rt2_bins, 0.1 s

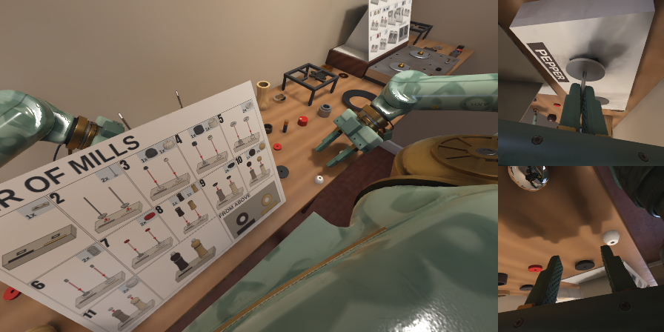R 262 -419 49, 23 56 -79, -93 37 0, 49. L 546 -31 75, -18 -62 -76, 96 -29 1, 5. Base. Head -39 53. Camera 147 -47 427, 47 -38 -80, -63 -78 0

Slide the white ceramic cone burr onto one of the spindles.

0 120 131 127 128 128 139 141 128 128 128 128 128 128 255 128 128 128 128 128
